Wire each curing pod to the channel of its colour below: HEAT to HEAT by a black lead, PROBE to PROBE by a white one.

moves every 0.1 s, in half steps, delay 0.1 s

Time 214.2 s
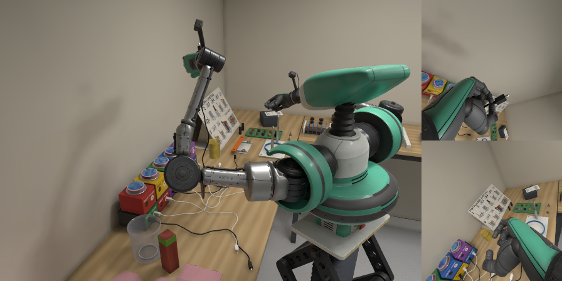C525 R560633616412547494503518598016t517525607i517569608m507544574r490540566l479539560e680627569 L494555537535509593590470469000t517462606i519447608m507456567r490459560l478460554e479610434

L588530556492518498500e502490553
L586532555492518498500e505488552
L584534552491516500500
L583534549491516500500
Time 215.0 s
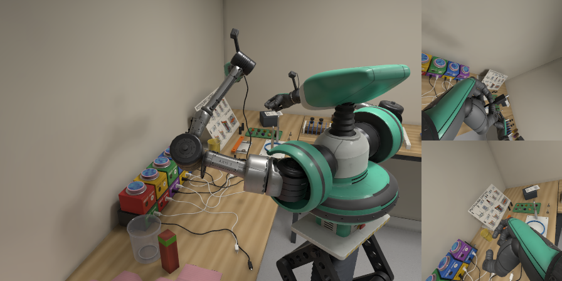C525 R560633616412547494503518598016t517525607i517569608m507544574r490540566l479539560e680627569 L531570560556519581580463453000t517462606i519447608m507456567r490459560l478460554e482607459

L565544535487510498500
L562544532488510496500
L553546527488510496500
L544548520488508496500
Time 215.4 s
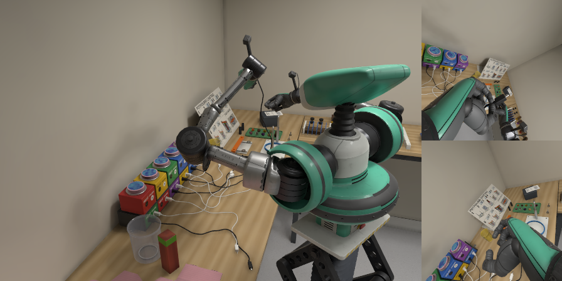C525 R560633616412547494503518598016t517525607i517569608m507544574r490540566l479539560e680627569 L546580568562525574576457450000t517462606i519447608m507456567r490459560l478460554e485607470

L529550510487506495500
L516552504485506495500
L509554500486506493500
L504556497486504493500
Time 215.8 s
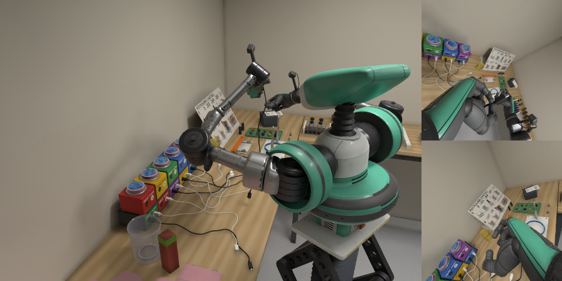C525 R560633616412547494503518598016t517525607i517569608m507544574r490540566l479539560e680627569 L551592570567529568571450452000t517462606i519447608m507456567r490459560l478460554e487610474

L493558492483504494500e489524486
L481562484483504494500e486524475
L468564475482502495500e478530460
L456566467484500496500
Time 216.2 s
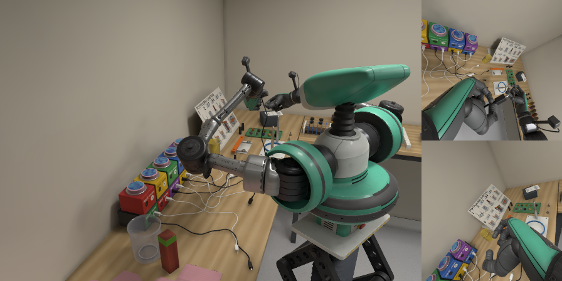C525 R560633616412547494503518598016t517525607i517569608m507544574r490540566l479539560e680627569 L549605567570533563567440456000t517462606i519447608m507456567r490459560l478460554e485616471

L449566463484498496500
L447570459485494499500
L440572458487492500500
L434572457487490498500
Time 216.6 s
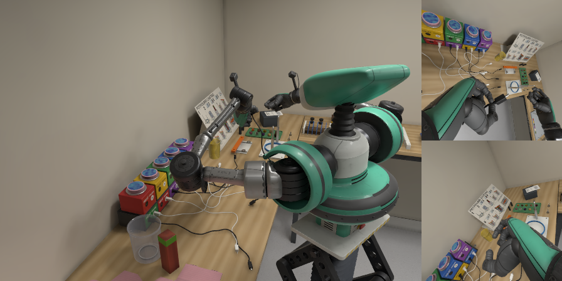C525 R560633616412547494503518598016t517525607i517569608m507544574r490540566l479539560e680627569 L538620559569539561567435465000t517462606i519447608m507456567r490459560l478460554e481623460

L431570458487486498500
L432570461488486501500
L435570465488486505500e498506434
L436570467489484508500
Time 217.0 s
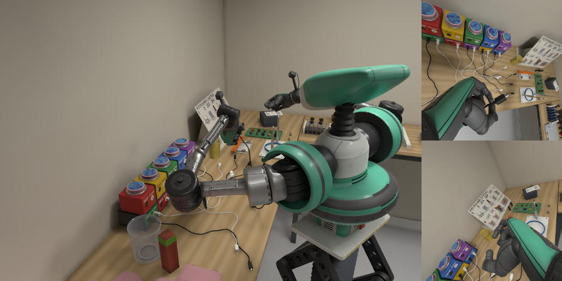C525 R560633616412547494503518598016t517525607i517569608m507544574r490540566l479539560e680627569 L523636550564543564569432477000t517462606i519447608m507456567r490459560l478460554e479629443

L434568471490480511500
L435568474490480511500
L438560477490480511500
L443554480490480511500
